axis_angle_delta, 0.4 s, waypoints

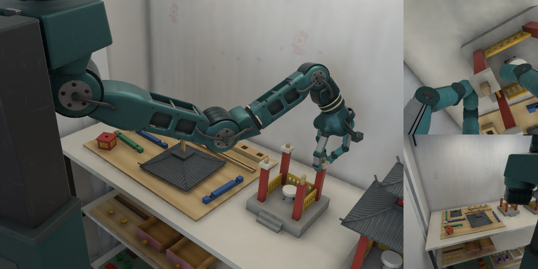R 480 -470 161, 2 -1 -100, -24 97 -1, 23, tips 0 -6 152, 41 23 153, -6 3 153. Base. Camera -465 -523 732, 79 36 -50, 42 -91 2

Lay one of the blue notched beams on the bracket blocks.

position: 0.4 -0.1 0.0; gripper: 2.5; thumb: 0.0 1.1 -0.6; index: 0.1 0.0 0.0; middle: 1.4 -0.8 -1.0
base: 0.0 0.0 0.0
